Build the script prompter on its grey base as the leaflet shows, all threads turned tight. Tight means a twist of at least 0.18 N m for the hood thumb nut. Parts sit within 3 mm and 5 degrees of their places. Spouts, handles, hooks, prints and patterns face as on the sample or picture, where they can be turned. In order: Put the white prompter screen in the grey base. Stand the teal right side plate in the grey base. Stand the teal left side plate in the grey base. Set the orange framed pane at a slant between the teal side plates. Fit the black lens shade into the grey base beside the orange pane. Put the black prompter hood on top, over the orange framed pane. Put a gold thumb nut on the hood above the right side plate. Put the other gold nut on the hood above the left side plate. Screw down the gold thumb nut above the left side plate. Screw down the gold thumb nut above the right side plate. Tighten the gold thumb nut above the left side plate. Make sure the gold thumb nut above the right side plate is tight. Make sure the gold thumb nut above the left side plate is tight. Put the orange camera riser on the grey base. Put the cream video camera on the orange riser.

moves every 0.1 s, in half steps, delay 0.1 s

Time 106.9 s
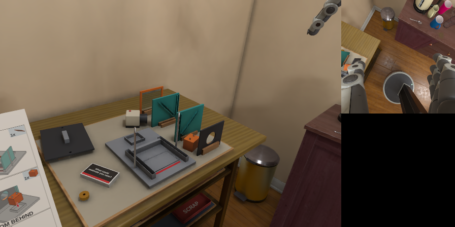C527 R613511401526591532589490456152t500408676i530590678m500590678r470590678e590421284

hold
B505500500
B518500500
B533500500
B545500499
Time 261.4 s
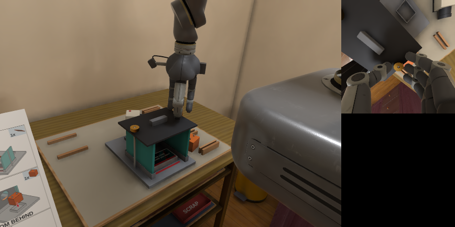C527 R512581419500600501494499600029t500473676i530525678m500525678r470525678e528426371

R503500500500392500500
R502500501498394499500
R500500500498394499500
R500500500500392500500
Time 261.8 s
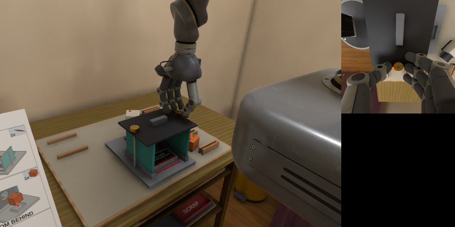C527 R512581419500600500422500563029t500473676i530525678m500525678r470525678e536426376

R502500501499392502500
R502500501499392502500
R502500501500394500500
R500500500500394500500
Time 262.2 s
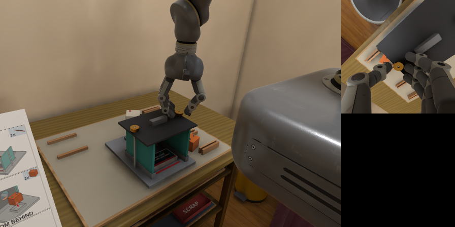C527 R512581420500600500401500484029t500473676i530525678m500525678r470525678e545427380

R497500500500392500500
R499500502500392500500
R499502502500392500500
R500502500500394500500
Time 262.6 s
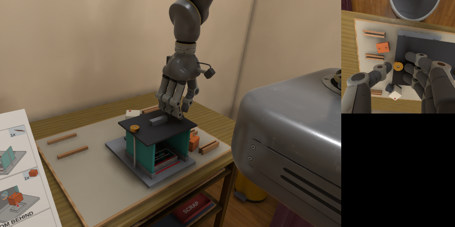C527 R512581420500600500446500416029t500473676i530525678m500525678r470525678e553429384

R500504500500394500500
R500504500500406500500
R499502502500426500500
R498502499500456500500
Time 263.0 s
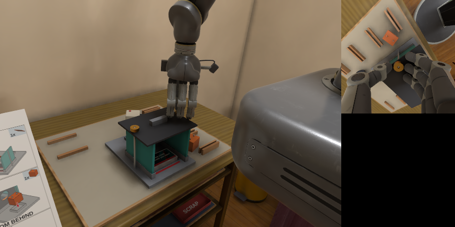C527 R512581420500600500513500401029t500473676i530525678m500525678r470525678e560432387

hold
hold
hold
Rt500505500i500496500m500495500r500496500
R500500500500506500500
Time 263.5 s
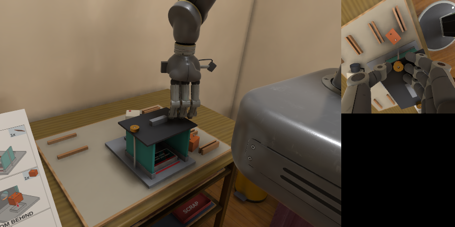C527 R512582420500600500520500402029t500473676i530525678m500525678r470525678e560433387

R500500500500532500500t500505500i500496500m500495500r500496500
R502500501500562500500t500501500i500501500m500499500r500501500
R500500500500588500500t500510496i500496499m500495498r500496499
R500500500500604500500t500519492i500491497m500489496r500491497
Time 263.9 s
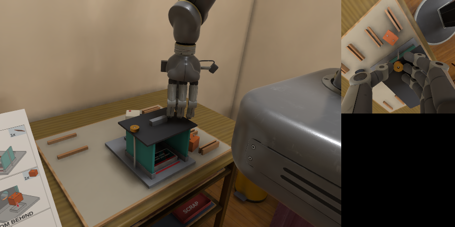C527 R512582420500600500486500401022t500477676i530522678m500522678r470522678e556431386

R500498500500612500500t500524489i500488496m500486495r500488496
R500498497500614500500t500521491i500492497
R498498496500614500500t500519492i500495499m500484495r500495499
R496498495500614500500t500515494i500499500m500485495r500499500
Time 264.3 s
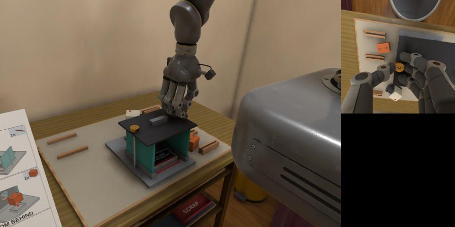C527 R513582420500600500416500446018t500482674i530511674m500523678r470510674e548429382

R495498496500616500500t500512495i500502501m500487496r500502501
R495498496500616500500t500509497i500504502m500489497r500504502
R496498499500614500500t500507498i500505502m500490498r500504502
R496498499500614500500t500505498m500491497r500504501
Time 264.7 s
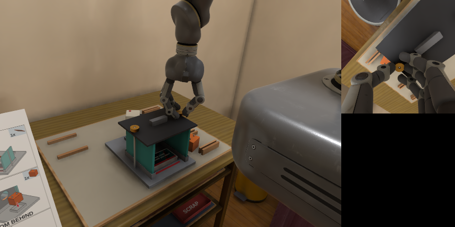C527 R513582419500600500405500531019t500481675i530512675m500523678r470512676e540427378

R496498499500614500500t500504498i500503501m500492498r500503501
R497500500500616500500t500503499i500503501m500493498r500503501
R497500500500616500500m500492498
R497500500500614500500t500505499
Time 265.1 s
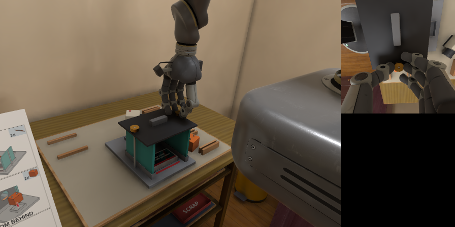C527 R512582419499600500465500594020t500479676i530516677m500522678r470516677e531427374

R497500500500614500500t500506498
R498500499498616499500
R500500500498614499500
R499500502500614500500t500505498
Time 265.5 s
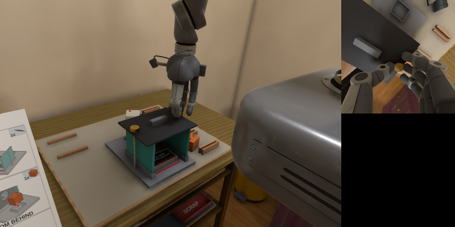C527 R511582419500600500551501586019t500480676i530517677m500522679r470516677e521428369

R500500500501614498500
R500500500501614498500t500504499
R500500500500614500500
R500500500500614500500
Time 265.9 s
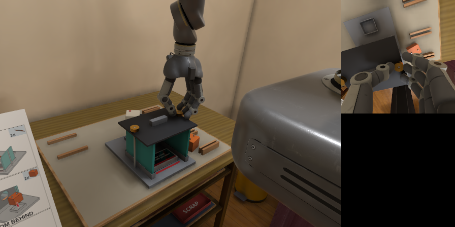C527 R511582419500600500597500526019t500479676i530517677m500522679r470516677e513430364

R500500500500614500500
R500500500500614500500
R500500500500616500500m500494498
R500500500500616500500r500501500
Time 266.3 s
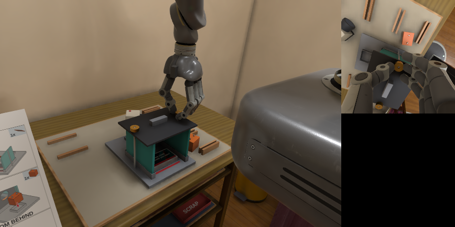C527 R511582420499600500574500433020t500479676i530517677m500522679r470516677e499437357

R500500500498614499500t500503499e455534473
R500500500498612499500i500501500
R501500498500600500500
R501500498500580500500t500504499m500493498
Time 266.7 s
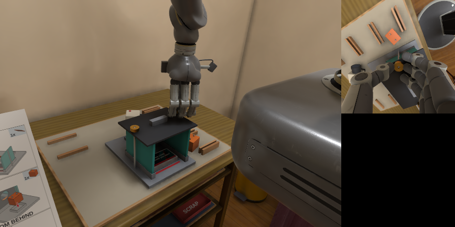C527 R512582420500600500497500400020t500479676i530517677m500522679r470517677e490445351

R500500500500546500500t500505498
R500500500500516500500t500506498i500499500m500493498r500499500
hold
Rt500506498
